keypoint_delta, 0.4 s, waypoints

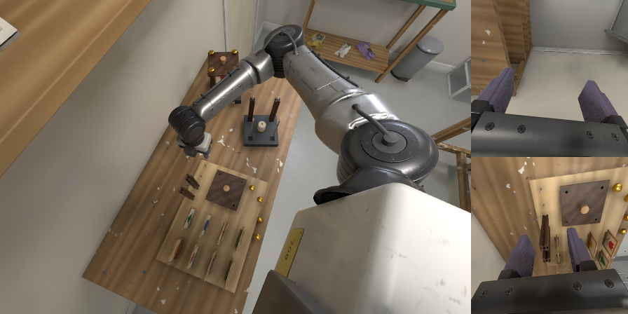R -126 596 260, 0 100 0, 96 0 -28, 48. L -346 574 -460, 0 100 0, -46 0 -89, 94. Base. Head -62 68. Camera 861, 0 93 37, 100 0 0

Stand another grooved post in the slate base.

R448555428501499504498499495 L500500500 B500500500
